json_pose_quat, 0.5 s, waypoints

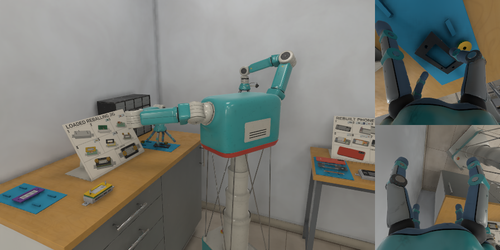R 318 -344 263, 0 0 -100, 0 100 0, 126, tips 0 -73 123, 72 0 123, 0 72 123, -72 0 123. L 407 310 39, -1 1 -100, 70 -71 -1, 63, tips 0 38 123, 92 0 112, 0 -38 123, -96 0 109. Base. Camera -908 914 536, 82 -51 -26, -53 -85 -2
{"right": {"position": [0.318, -0.344, 0.263], "rotation": [0.000, 0.000, -1.000, 0.000], "gripper": 0.126, "thumb": [0.000, -0.073, 0.123], "index": [0.072, 0.000, 0.123], "middle": [0.000, 0.072, 0.123], "ring": [-0.072, 0.000, 0.123]}, "left": {"position": [0.407, 0.310, 0.039], "rotation": [0.005, -0.926, -0.377, 0.002], "gripper": 0.063, "thumb": [0.000, 0.038, 0.123], "index": [0.092, 0.000, 0.112], "middle": [0.000, -0.038, 0.123], "ring": [-0.096, 0.000, 0.109]}, "base": [0.000, 0.000, 0.000]}

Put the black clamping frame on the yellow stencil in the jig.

{"left": {"position": [0.411, 0.306, 0.034], "rotation": [0.005, -0.920, -0.392, 0.002], "index": [0.095, 0.000, 0.109], "ring": [-0.095, 0.000, 0.109]}}
